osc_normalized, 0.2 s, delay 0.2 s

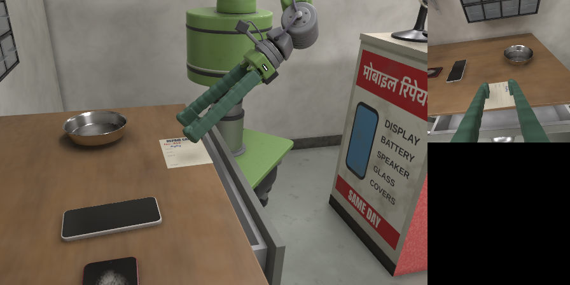R 339 -695 965, -52 -56 -64, -73 68 0, 61. Camera 765 -1295 1290, -46 76 -45, 85 53 1

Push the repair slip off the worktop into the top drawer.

[-0.004, -0.003, -0.118, -0.001, 0.000, -0.007, 0.14]
